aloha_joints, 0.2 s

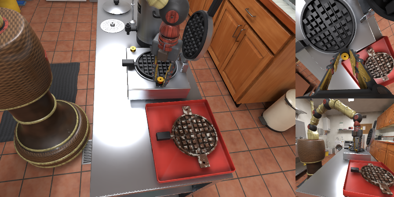R joints 35 42 22 62 1 53 100, 634 -419 928, 1 0 -100, 70 -71 0, 36. Torso joints 261. Camera 361 -826 1445, 29 51 -81, 92 -39 8
[0.610, 0.732, 0.380, 1.090, 0.009, 0.928, 1.749, 0.27, 0.261]

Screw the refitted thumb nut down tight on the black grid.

[0.608, 0.735, 0.379, 1.086, 0.002, 0.931, 1.216, 0.27, 0.261]
